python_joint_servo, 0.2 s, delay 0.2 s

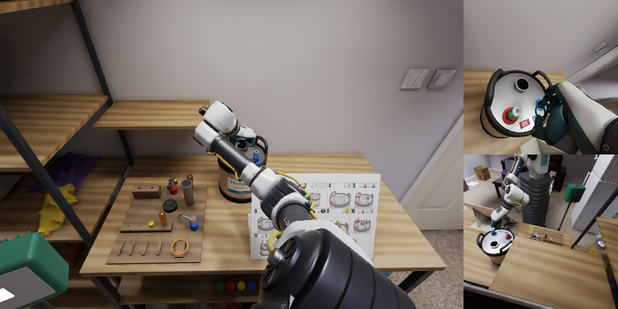R joints 23 48 78 5 -103 83, 391 -657 258, 0 -3 -100, -20 -98 3, 12, tips 17 28 106, 17 66 108, 6 44 69, -10 40 61, -21 40 56. Torso joints 436. Base. Head -56 38. Camera 40 -78 772, 44 -65 -62, -83 -56 0
arm.servo_j([0.399, 0.842, 1.368, 0.092, -1.795, 1.443])
arm.gripper.move(0.012)
arm.move_thumb(0.017, 0.028, 0.106)
arm.move_index(0.017, 0.066, 0.108)
arm.move_middle(0.006, 0.044, 0.069)
arm.move_ring(-0.010, 0.040, 0.061)
arm.move_little(-0.021, 0.040, 0.056)
torso.move(0.436)
base.move(0.000, 0.000, 0.000)
head.move(-0.979, 0.663)

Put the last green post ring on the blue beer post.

arm.servo_j([0.539, 0.855, 1.120, 0.024, -1.855, 1.574])
arm.gripper.move(0.009)
arm.move_thumb(0.017, 0.028, 0.105)
arm.move_index(0.017, 0.062, 0.107)
arm.move_middle(0.006, 0.044, 0.070)
arm.move_ring(-0.010, 0.040, 0.062)
